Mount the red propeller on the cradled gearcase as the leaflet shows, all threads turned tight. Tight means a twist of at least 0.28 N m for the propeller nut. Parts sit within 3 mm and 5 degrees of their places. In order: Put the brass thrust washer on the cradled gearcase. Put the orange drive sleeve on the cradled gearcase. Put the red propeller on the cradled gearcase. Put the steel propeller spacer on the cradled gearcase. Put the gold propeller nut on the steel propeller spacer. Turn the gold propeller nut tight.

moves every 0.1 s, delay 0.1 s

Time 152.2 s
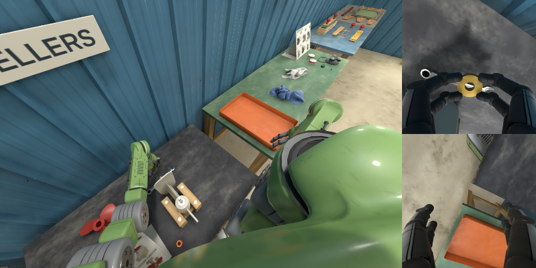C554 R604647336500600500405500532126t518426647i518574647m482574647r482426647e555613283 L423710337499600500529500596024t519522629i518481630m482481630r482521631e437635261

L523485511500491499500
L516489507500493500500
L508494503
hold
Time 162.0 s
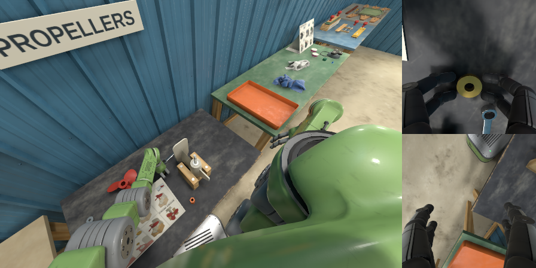C554 R604647336500600500405500532126t518426647i518574647m482574647r482426647e555613283 L429732338500600500424500565038t519526631i518473631m482473631r482527631e439630272

Lt500490500i500512500m500512500r500488500
Lt500493500i500505500m500505500r500495500
Lt500505499i500502498m500503498r500498498
Lt500502497i500507495m500508495r500493495
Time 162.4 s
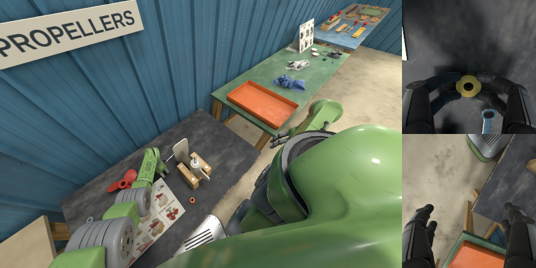C554 R604647336500600500405500532126t518426647i518574647m482574647r482426647e555613283 L429732338499600500424500565024t519519632i518479632m482479632r482520632e438630272

L500501499t500499496i500512493m500512493r500488493
Lt500496497i500512494m500512494
L500500499t500497498i500510496m500508496r500489495
L500501498
hold
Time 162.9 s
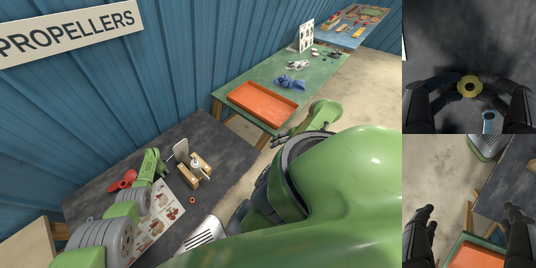C554 R604647336500600500405500532126t518426647i518574647m482574647r482426647e555613283 L429733338499600500424499565025t519522629i518480630m482482630r482520630e438630272

L500502498t500496498i500511495m500510495r500487494
hold
L500501498
hold
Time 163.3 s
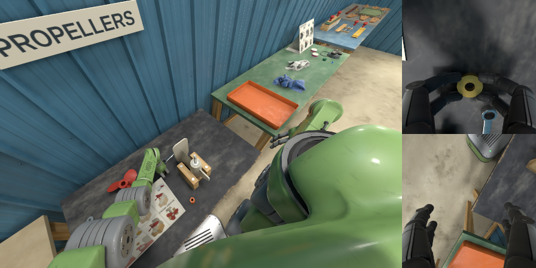C554 R604647336500600500405500532126t518426647i518574647m482574647r482426647e555613283 L429733338499600500424499565025t519522629i518480630m482482630r482520630e438630273

hold
hold
L500491499
L501482498
L506471496
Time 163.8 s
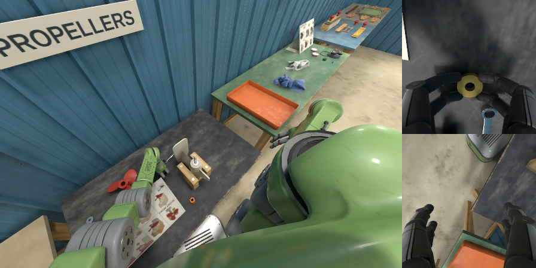C554 R604647336500600500405500532126t518426647i518574647m482574647r482426647e556613283 L429729338500600500424500565025t519522629i518481630m482482630r482521631e439632269

L513463491
R500499498 L520456487
L525454485
L528454484
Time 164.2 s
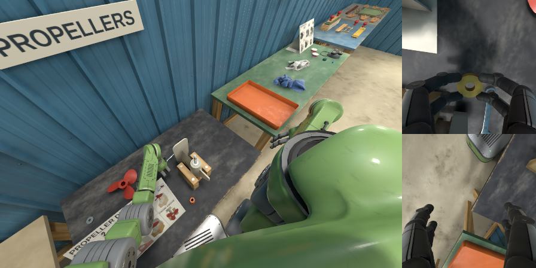C554 R604647336500600500405500532126t518426647i518574647m482574647r482426647e556613283 L437712334499600501424499565025t519522629i518481630m482482630r482521631e443638257

L528454484
L527453484499499499500
L526453484
L526452485
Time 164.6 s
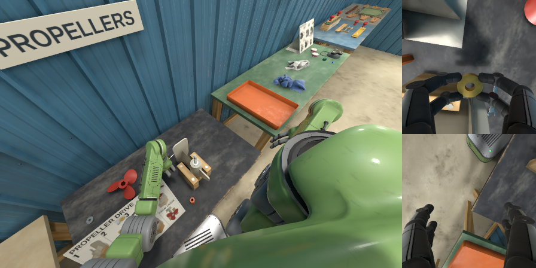C554 R604648336500600500405500532126t518426647i518574647m482574647r482426647e555613283 L448693327500600501423499564025t519522629i518481630m482482630r482521631e446639250

L527453485499499500500
L528453486
L530455488
L533456493
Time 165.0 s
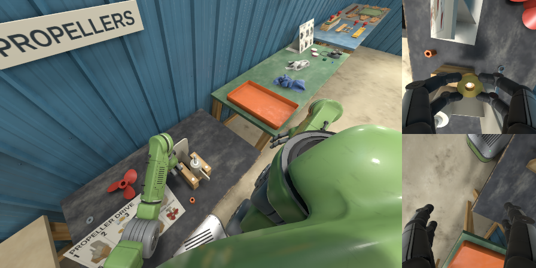C554 R604647337500600500405500532126t518426647i518574647m482574647r482426647e555613283 L460674322499600501423499563025t519522629i518481630m482482630r482521631e449635249

L536458497
L540463504
L542470510499501499500
L539482515500502499500
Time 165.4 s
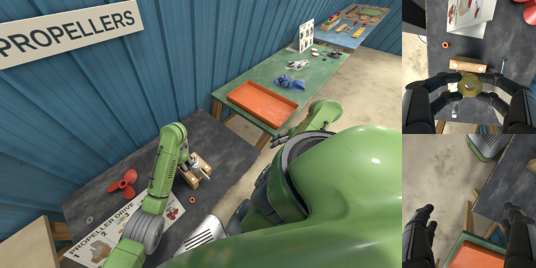C554 R604647337500600500405500532126t518426647i518574647m482574647r482426647e555613283 L476659323499600500423500564025t519522629i518481630m482482630r482521631e455624255

L533493516
L523501513500501500500
L514504508
L506504503
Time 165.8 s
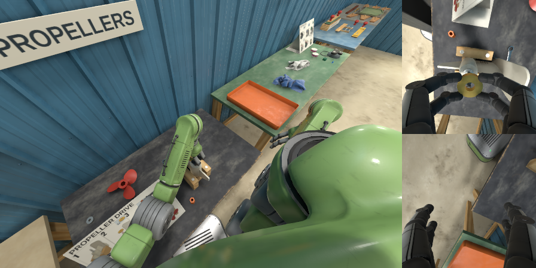C554 R603648336500600500405500532126t518426647i518574647m482574647r482426647e555613283 L487658329499600499424500565025t519522629i518481630m482482630r482521631e461622261

hold
hold
hold
hold
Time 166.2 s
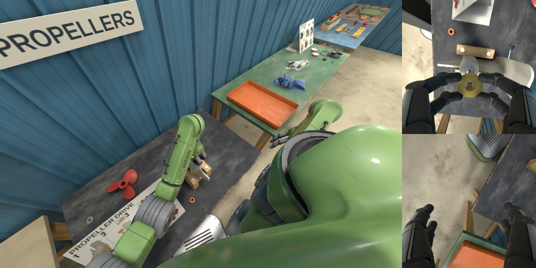C554 R603647336500600500405500532126t518426647i518574647m482574647r482426647e555613283 L487659329500600500424500565025t519522629i518481630m482482630r482521631e461623262

L500499499
Lt499497499r500486493
hold
hold
hold
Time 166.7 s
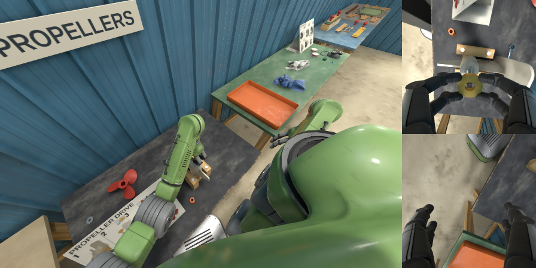C554 R603647336500600500405500532126t518426647i518574647m482574647r482426647e555613283 L487659329500600500424500565026t518523630i518481630m482482630r482520631e461623262

L499499498
hold
Le497481493
Le497480493
Le497480493
L499499498
L499500499
L501500501
L502500502
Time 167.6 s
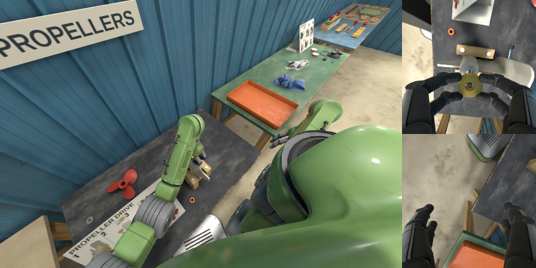C554 R603647336500600500405500532126t518426647i518574647m482574647r482426647e555613283 L487659330500600500424500565026t518523630i518481630m482482630r482520631e461623262

L502501502
L502501502e501498503
L502501502e501497503
L502502501e501498502
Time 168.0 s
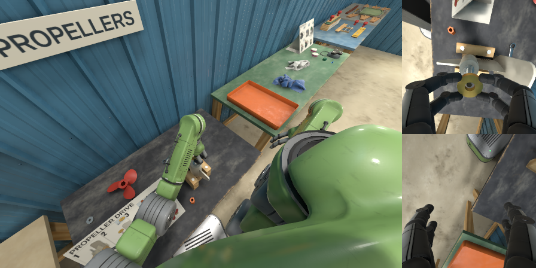C554 R603648336500600500405500532126t518426647i518574647m482574647r482426647e555613283 L488660331500600500424500565026t518523630i518481630m482482630r482520631e462623263

L501503500e500499499
L500504499501500499500e499501499
L499505498e499503499
L499505498e500503500
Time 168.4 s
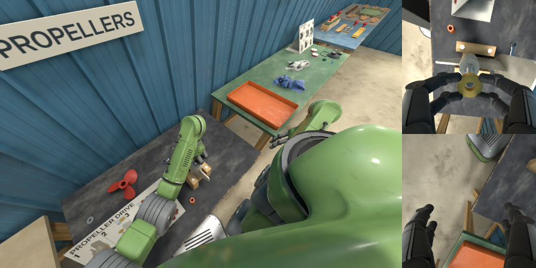C554 R603648336500600500405500532126t518426647i518574647m482574647r482426647e555613283 L489663331500600500424500565026t518523630i518480630m482482630r482520631e461624263

L499504499500500500500
L499505499
L499505499
L500505498
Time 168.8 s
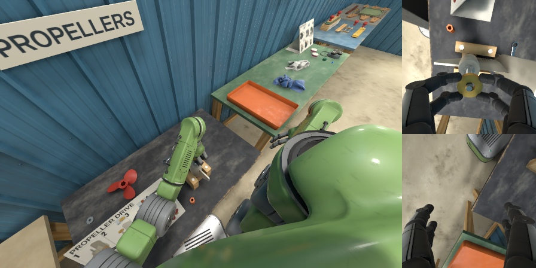C554 R603648336500600500405500532126t518426647i518574647m482574647r482426647e555613283 L489665331500600500424500565026t518523630i518480630m482482630r482520631e461625263

L500504498
L500504499
L499505499
L499505498
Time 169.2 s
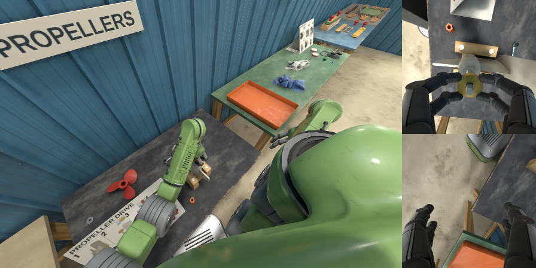C554 R603648336500600500405500532126t518426647i518574647m482574647r482426647e555613283 L489667331500600500424500565026t518523630i518480630m482482630r482520631e461626262

L499505498
L500505498
L500505499
L499504499
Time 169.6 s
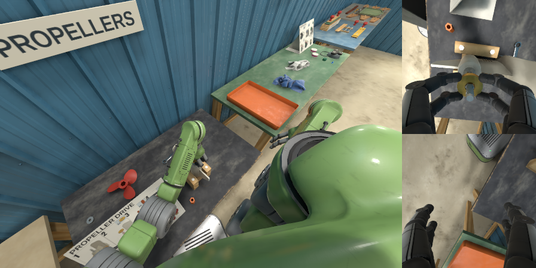C554 R603648336500600500405500532126t518426647i518574647m482574647r482426647e555613283 L489670331500600500424500565026t518523630i518480630m482482630r482520631e461627262

L499505499
L499505498
L500505499
L500505499
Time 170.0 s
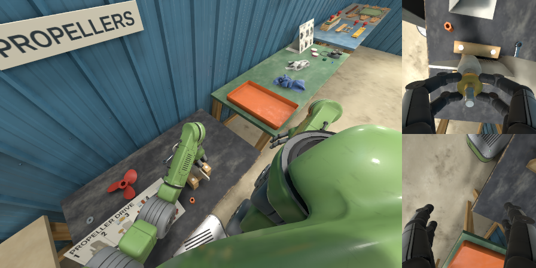C554 R603648336500600500405500532126t518426647i518574647m482574647r482426647e555613283 L489672331500600500424500565026t518523630i518480630m482482630r482520631e461628262

L499505499
L499504498
L499504498
L499505499
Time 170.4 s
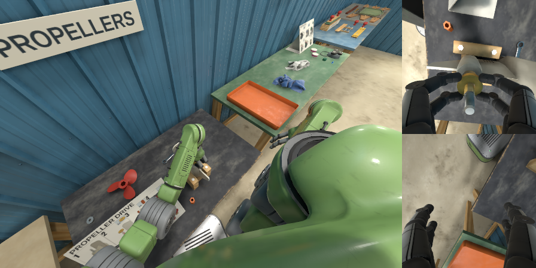C554 R603648336500600500405500532126t518426647i518574647m482574647r482426647e555613283 L489674331500600500424500565026t518523630i518480630m482482630r482520631e461629261

L499505499
L500505499
L500505499
L500505499
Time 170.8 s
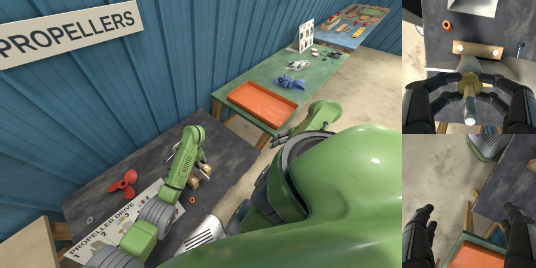C554 R603648336500600500405500532126t518426647i518574647m482574647r482426647e555613283 L489677331500600500424500565026t518523630i518480630m482482630r482520631e461630261

L499505498
L499504498t500495498m499509496
L499504498
L500505499
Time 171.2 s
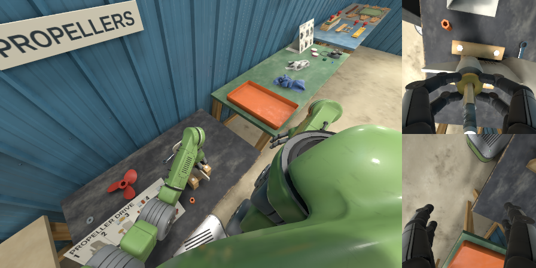C554 R603648336500600500405500532126t518426647i518574647m482574647r482426647e555613283 L489679331500600500424500565026t518523630i518480630m482482630r482520631e461630260

L500505499
L499504499
hold
hold
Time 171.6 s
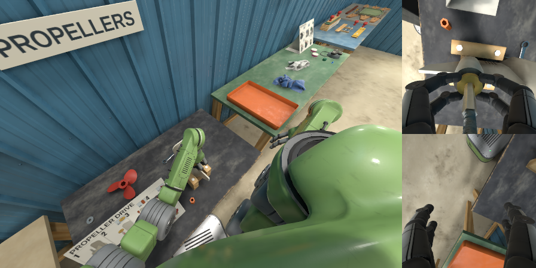C554 R603648337500600500405500532126t518426647i518574647m482574647r482426647e555613283 L489681332500600500424500565027t518523630i518480630m482482630r482520630e460631261

L499499498
hold
L500499499
hold
hold
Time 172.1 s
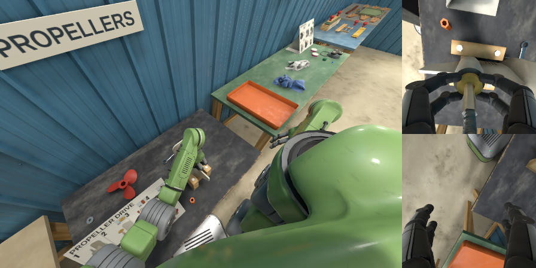C554 R603648336500600500405500532126t518426647i518574647m482574647r482426647e555613283 L489681331500600500424500565026t518523630i518480630m482482630r482520631e461631260

hold
L499500498t500498499i500506498m500505498r500493497
Lt500500499i500501500m500501500r500499500
Lt500501500i500499500m500499500r500501500
Lt500502500i500498500m500498500r500502500
Lt500503500i500497500m500497500r500503500
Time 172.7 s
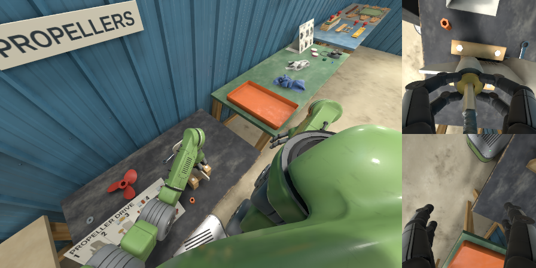C554 R603648336500600500405500532126t518426647i518574647m482574647r482426647e555613283 L489681331500600500424500565028t518523630i518480630m482482630r482521631e460631260

Lt500503500i500496500m500496500r500503500
Lt500503500i500495500m500493500r500505500
Lt500502501
Lt500501501i500497500
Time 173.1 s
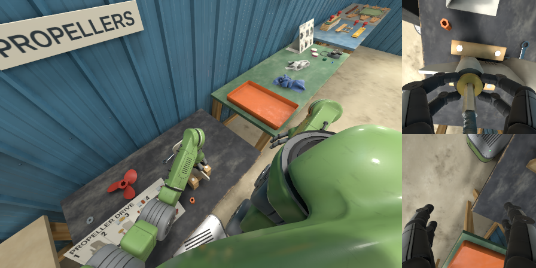C554 R603648336500600500405500532126t518426647i518574647m482574647r482426647e555613283 L489681331500600500424500565036t518527630i518475630m482476630r482525631e460631260

hold
hold
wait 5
L500495499
L500487499
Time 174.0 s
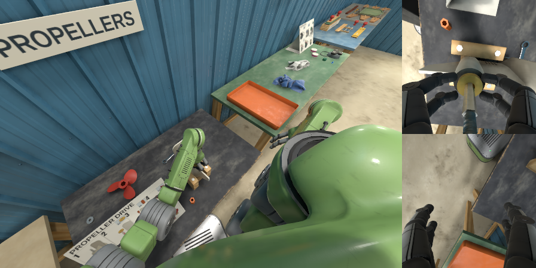C554 R603648336500600500405500532126t518426647i518574647m482574647r482426647e555613283 L489680331500600500424500565038t518527631i518473630m482474630r482527631e461631260

L498482497
L495483494
L490488489500499500500
L484495481500498500500
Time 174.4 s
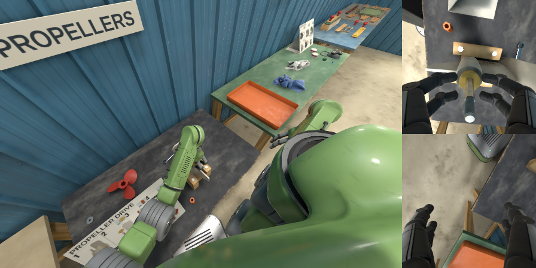C554 R603648336500600500405500532126t518426647i518574647m482574647r482426647e555613283 L487674329500600501424500565038t518527631i518473630m482474630r482527631e459630259

L482500473500498500500
L485501467500498500500
L491505466499497500500
L497513469
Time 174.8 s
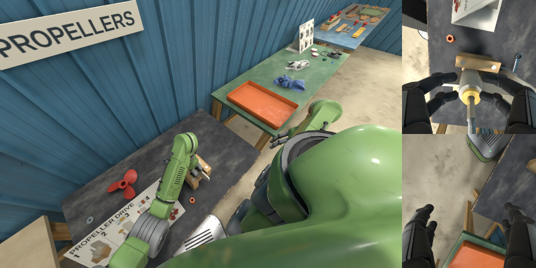C554 R604648337500600500405500532126t518426647i518574647m482574647r482426647e555613283 L481675317501600501422500562038t518527631i518473630m482474630r482527631e455634247

L501524475499498501500
L501533483500498501500
L500536488500497500500
L499534488
